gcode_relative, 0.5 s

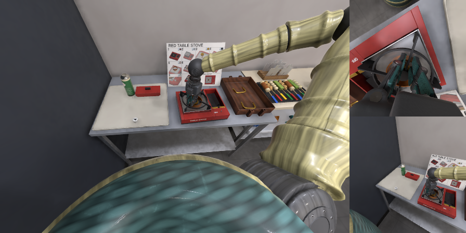R 603 -287 111, 0 0 -100, 81 58 0, 18. Head -17 53. Camera 121 -23 655, 58 -18 -80, -30 -95 0

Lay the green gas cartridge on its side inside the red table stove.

G91 G1 X3.7 Y4.5 Z27.2 A0.0 B0.0 C0.5 S18.0
